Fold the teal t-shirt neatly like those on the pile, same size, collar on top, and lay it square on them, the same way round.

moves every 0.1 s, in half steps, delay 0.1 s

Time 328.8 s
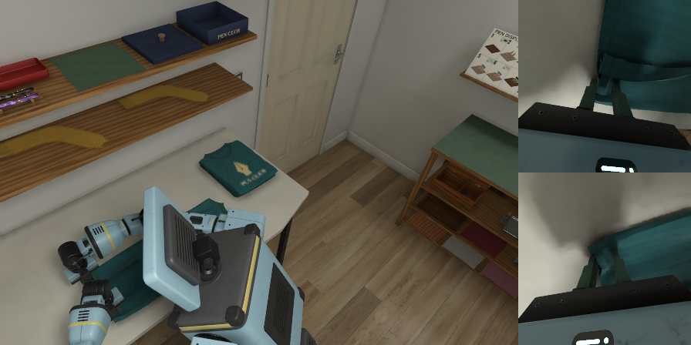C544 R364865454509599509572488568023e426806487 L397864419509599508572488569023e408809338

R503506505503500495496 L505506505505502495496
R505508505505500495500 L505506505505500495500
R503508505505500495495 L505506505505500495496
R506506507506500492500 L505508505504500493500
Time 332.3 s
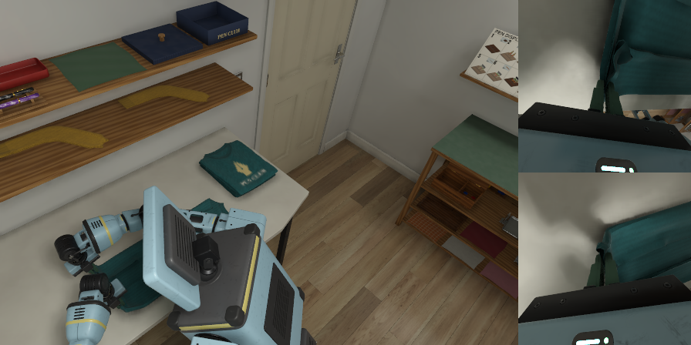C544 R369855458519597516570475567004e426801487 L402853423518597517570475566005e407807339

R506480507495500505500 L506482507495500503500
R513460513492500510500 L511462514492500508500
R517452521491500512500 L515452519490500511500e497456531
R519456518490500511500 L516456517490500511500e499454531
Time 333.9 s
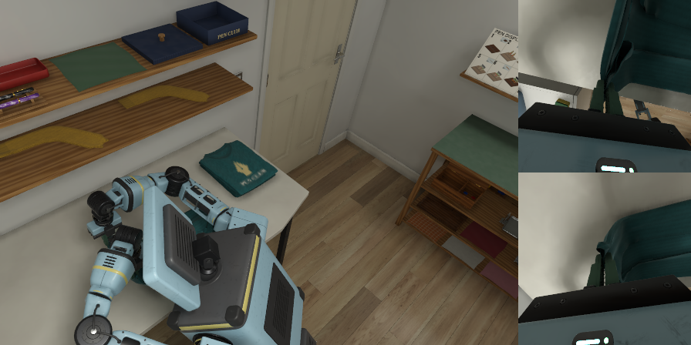C544 R385822473492599493572510569004e444788528 L417821438493600493572510569005e413777367

R516480515495500505500 L516480515e518468525
L505492505e506490507
R498500499
hold
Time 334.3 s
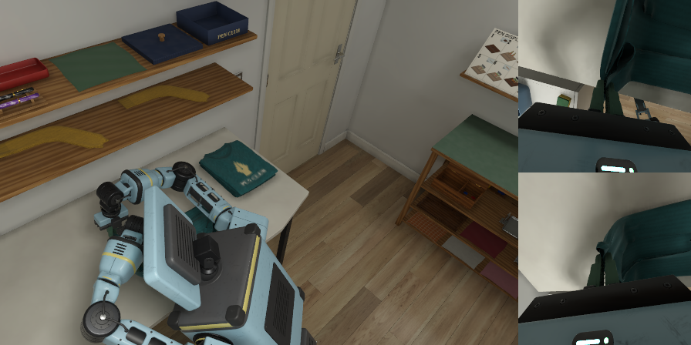C544 R387819476489599490571515568004e447788530 L420817441490599490572514568005e415773370

R500500500
hold
hold
L500498500
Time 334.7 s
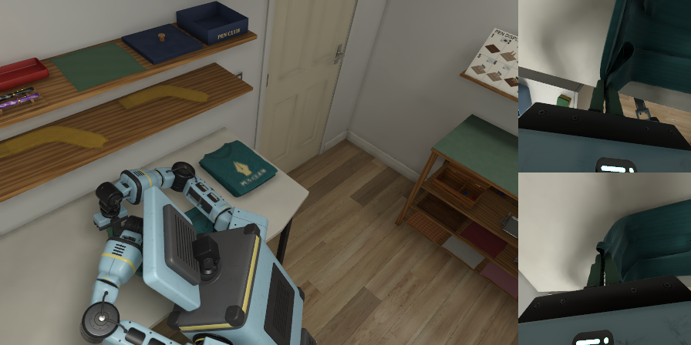C544 R387819476489599490571515568004e447788530 L420817441490599490572514568005e415773370

hold
hold
hold
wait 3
B498498500
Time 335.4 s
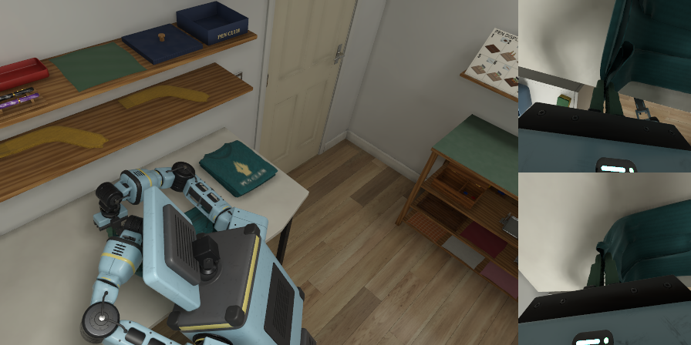C544 R387819476489599490572514568004e447788530 L420817441490599490572514568005e415773370

B495494500
B492489500
L503500503 B488484500
B484479500
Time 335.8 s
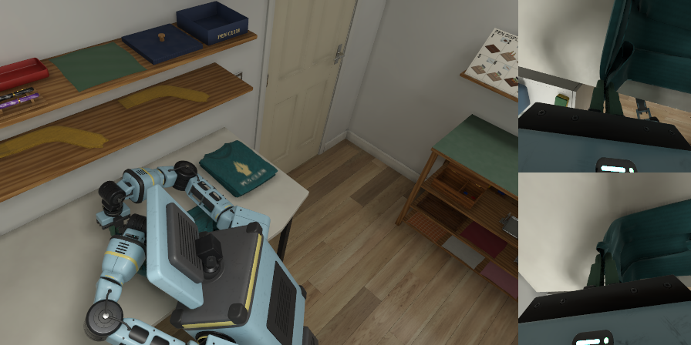C544 R391819479489599491572514568004e451788534 L424817445490599491572514568005e419773374

B481475500
B478472500
B476470500
B475467500
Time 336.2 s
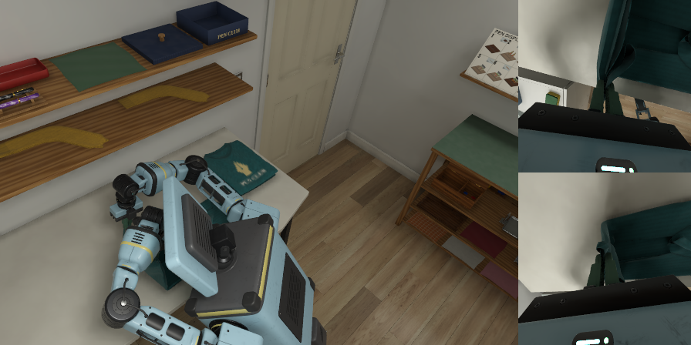C544 R402819490489599490572514568004e462788545 L435817455490599491572514568005e430773385

B473465500
B472464500
B472463500
B472463500
